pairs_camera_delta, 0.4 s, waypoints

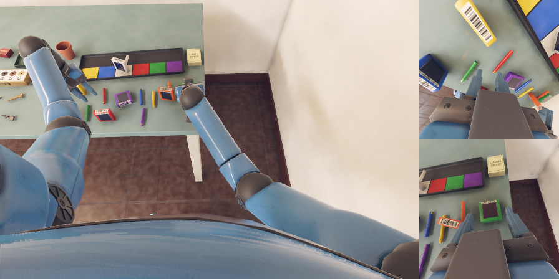R -81 -204 861, -13 -38 92, 99 -15 8, 73. L -463 -171 843, 22 41 88, 78 -62 9, 32. Camera 733, 0 -45 -89

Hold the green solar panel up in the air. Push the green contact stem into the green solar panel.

L: position x=-20 y=+32 z=-10 rotation rx=+1.2 ry=+0.6 rz=+28.4
